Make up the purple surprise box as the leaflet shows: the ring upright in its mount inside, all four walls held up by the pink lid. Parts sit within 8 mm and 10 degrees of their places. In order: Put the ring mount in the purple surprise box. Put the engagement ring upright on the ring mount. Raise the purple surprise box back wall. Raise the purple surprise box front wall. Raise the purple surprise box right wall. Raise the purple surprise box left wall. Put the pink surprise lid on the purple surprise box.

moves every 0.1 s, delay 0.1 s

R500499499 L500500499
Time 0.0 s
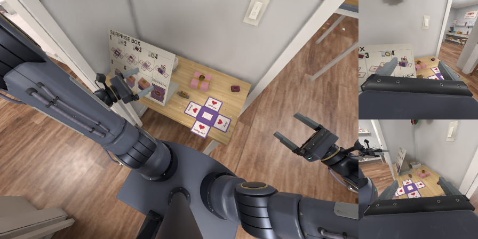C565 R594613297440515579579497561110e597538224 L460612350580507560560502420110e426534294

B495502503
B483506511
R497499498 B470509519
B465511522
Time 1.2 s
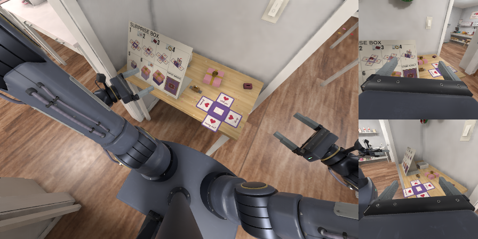C565 R594613297440515579579497561110e597538224 L460612350580507560560502420110e426534294

hold
L500500499
R500504499e500505500 L500504499e500505500
R500512499e500512500 L499511499e500512500
R500519500e500519500 L499518500e500519500
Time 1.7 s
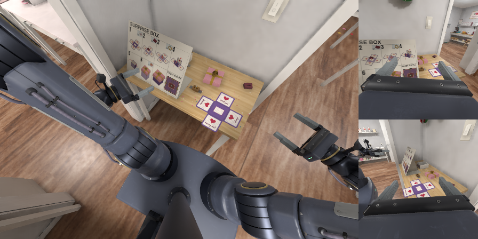C565 R594613297440515579579497561110e597538224 L460612350580507560560502420110e426533294

R499523500e502523500 L500524500e498523502
R499525499e504524501 L500526499e495525504
R500523499e502522501 L500523499e497522502
R500521499e501521500 L500521499e499521501
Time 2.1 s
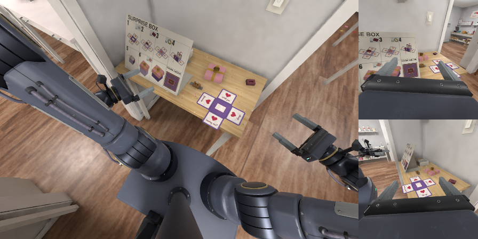C565 R594615297440515579579497561110e598539224 L460614350580507560560502420110e425535295

R500520499e500520500 L500520499e500520500
R499519499e499520500 L499519500e501520500
R499519500e499520500 L499520500e501520500
R500519500e499520500 L500520499e501520499
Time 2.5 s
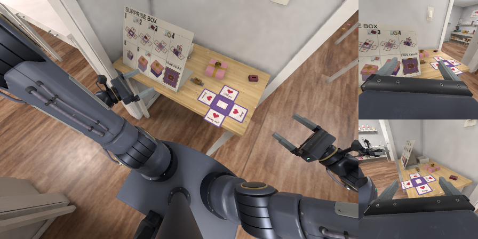C565 R594615297440515579579497561110e598539224 L460614350580507560560502420110e424535295

R500520499e500521500 L500520499e500520499
R500519499e499520500 L499519499e501520499
R499515499e496518499 L499515499e505518496
R499508500e494512499 L500508500e506511495
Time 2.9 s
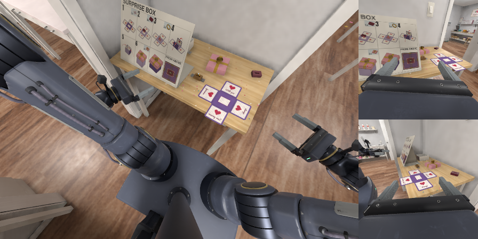C565 R594614297440515579579497561110e598538224 L460614350580507560560502420110e424534295

hold
R500500499
hold
hold
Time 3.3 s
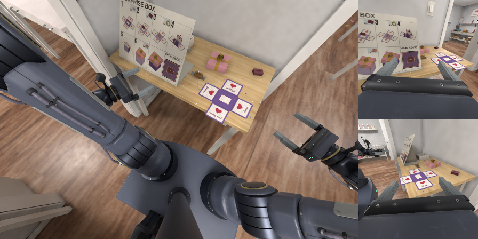C565 R594613297440515579579497561110e596538224 L460612350580507560560502420110e426534293

hold
R495500510496501498500 L505500495500503502500
R489500521491503495500 L512499491499506504500
R484499528488504493500 L518499489498508505500
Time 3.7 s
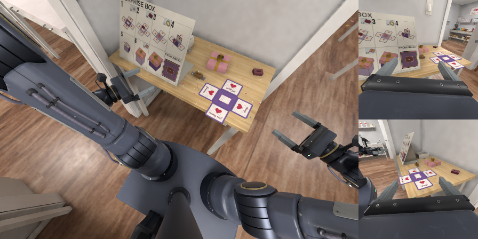C565 R592613300441520579580498560110e595538224 L462612349581509558558503418110e427533293

R482498533486505491500 L522499486498511506500
R482499536485506491500 L525499484498513507500
R483500539484506491470 L526499482498513508500
R490504543485508492500 L526499482498513508500
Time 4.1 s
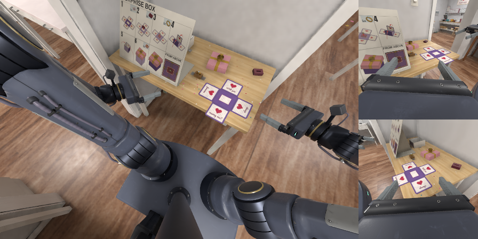C565 R585613316451543576584500554110e586532224 L472612343588519543543505410110e432530288

R497506548487510493500 L525499483497513508500
R504509551490512494500 L525499483497513508500
R510511551493513496500 L525499483498513508500
R515513550495514498500 L524499483498513508500
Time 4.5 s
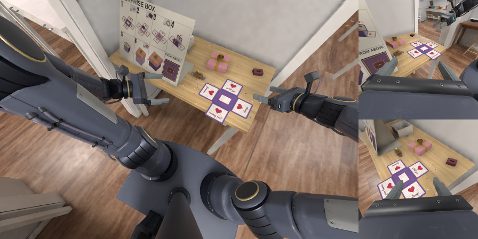C565 R584616337467561572591500541080e590534231 L483611336592531524523506403110e438527281

R519515549497514498500 L524499482498513508500
R522517547499514499500 L524498483498512507500
R524518547500515499500 L524498482498512507500
R526518546500515499500 L523499483498513508500
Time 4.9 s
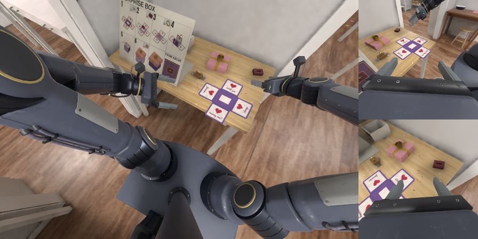C565 R592623358483564575598501522080e595539249 L494611328590543506504504400110e441527275

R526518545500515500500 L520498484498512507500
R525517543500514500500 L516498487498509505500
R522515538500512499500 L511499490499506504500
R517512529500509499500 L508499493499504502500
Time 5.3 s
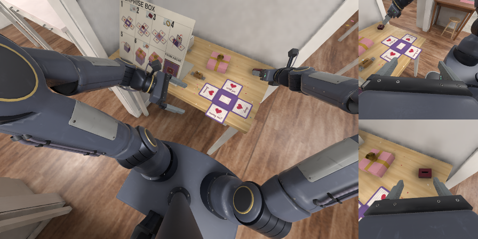C565 R603631378499564577600500501080e593546268 L502611322585551490488501401110e441527272

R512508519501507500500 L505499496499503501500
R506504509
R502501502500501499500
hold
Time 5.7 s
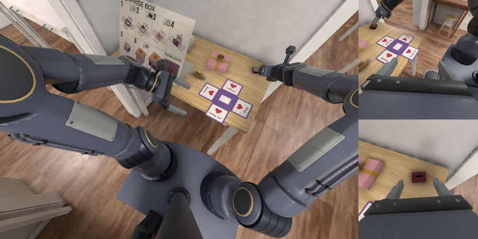C565 R607634385505564577600500493080e590550278 L504611321584553486484500401110e440527273

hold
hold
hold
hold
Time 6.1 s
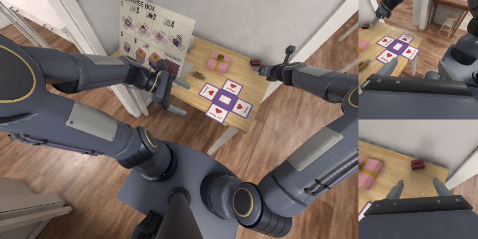C565 R607634385506564577600500493080e590550278 L504611321584553487484500401110e440527273

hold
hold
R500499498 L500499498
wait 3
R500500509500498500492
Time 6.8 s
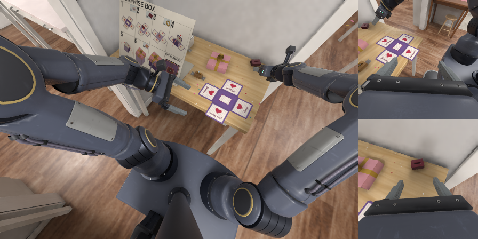C565 R607634385506564577600500493080e590550278 L504610321584553487484500401110e440527272

R502501520501496500500
R503502529501495500500
R504503533501495500500
R501508534501496500500
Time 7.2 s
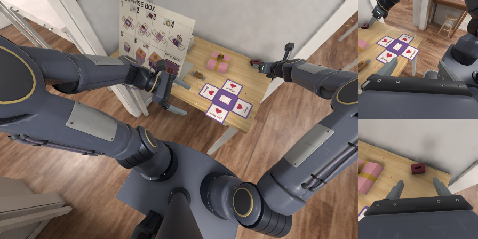C565 R608635392502564577600500498073e589555284 L504610321584553487484500401110e440527272

R500512528501498500500
R499514523
R500513516
R500511510
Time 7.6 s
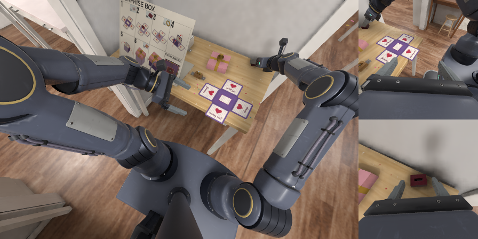C565 R609640406499563578600500502072e587566294 L504610321584553487484500401110e440527272

R500508507
R500504503
hold
R500499499
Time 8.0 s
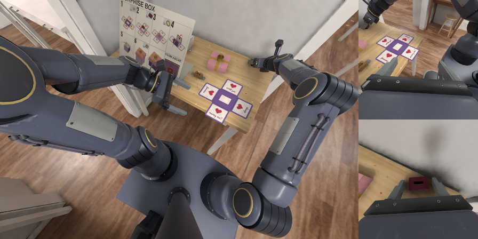C565 R609644409499563578600500502072e587571298 L504610320584553487484500401110e440527272

R500499499500500500460
R500499499500500500460
R499499499500500500460
hold
R500499499500500500460
R500499499500500500460
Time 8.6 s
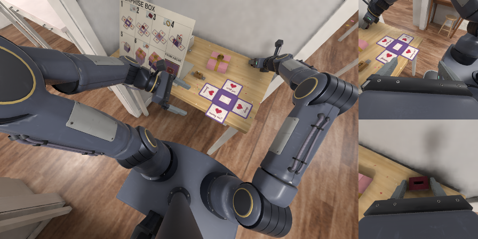C565 R609644409499563578600500502055e587571298 L504610321584553487484500401110e440527272

R500499499500500500490
R500499499501500500490
R500499499501500500490
R500499499500500500500
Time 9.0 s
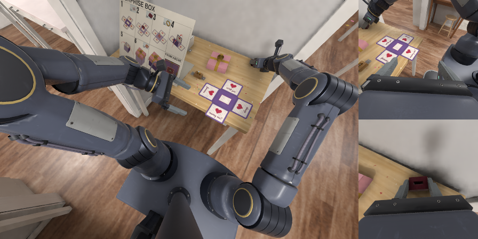C565 R609644409499563578600500502049e587571297 L504610321584553487484500401110e440527272

hold
hold
hold
hold
R497487496500502500500
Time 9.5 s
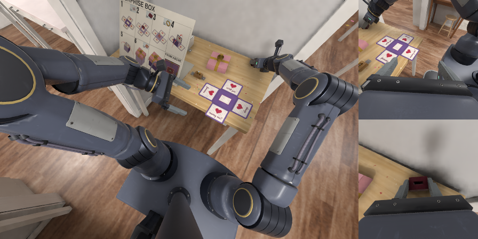C565 R609644409499563578600500502049e587571298 L504610321584553487484500401110e440527272

R492477490500505500500
R481480476500507500500
R471492464500509500500
R467498459500510500500
